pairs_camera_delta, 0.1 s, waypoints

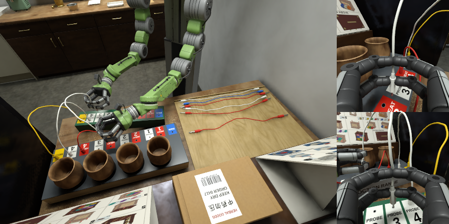R -358 -26 759, -16 78 -61, -99 -10 13, 0, tips 19 -5 130, 18 6 130, -18 9 128, -18 -11 128. L -284 93 652, -78 54 -32, -62 -57 54, 0, tips 19 5 130, 18 -6 130, -18 -10 128, -18 10 128. Base. Camera 1544, -4 -66 -75

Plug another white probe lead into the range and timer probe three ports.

R: position x=-2 y=+12 z=-7 rotation rx=-1.2 ry=-0.2 rz=+0.4 thumb thumb_x=+0 thumb_y=+23 thumb_z=-21 index index_x=+0 index_y=-33 index_z=-34 middle middle_x=+0 middle_y=-32 middle_z=-28 ring ring_x=+0 ring_y=+33 ring_z=-29 | L: position x=-38 y=+9 z=-4 rotation rx=-1.0 ry=-0.9 rz=+0.8 thumb thumb_x=-1 thumb_y=-22 thumb_z=-20 index index_x=+0 index_y=+33 index_z=-34 middle middle_x=+0 middle_y=+32 middle_z=-28 ring ring_x=+0 ring_y=-32 ring_z=-27 | base forward=+0 left=+0 turn_left=+0.0
